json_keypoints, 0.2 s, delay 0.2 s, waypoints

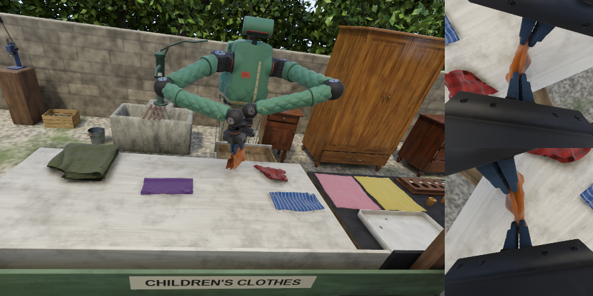R 793 -175 960, -9 14 -99, 60 80 6, 5. L 732 -128 960, 27 -13 -95, -61 -79 -6, 3. Base. Camera 1838 -406 1565, -86 14 -48, 9 99 12
{"right": {"points": [803.6, -191.5, 1078.4, 785.1, -184.5, 959.4, 800.0, -164.9, 960.8]}, "left": {"points": [699.8, -112.1, 1074.7, 725.0, -137.1, 959.5, 739.2, -118.5, 960.9]}, "base": [0.0, 0.0, 0.000]}

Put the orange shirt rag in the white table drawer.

{"right": {"points": [747.7, -193.8, 1076.3, 732.8, -179.9, 957.4, 753.3, -163.7, 959.6]}, "left": {"points": [671.4, -83.0, 1072.6, 692.7, -109.9, 957.2, 708.2, -97.5, 958.8]}, "base": [0.0, 0.1, 0.001]}
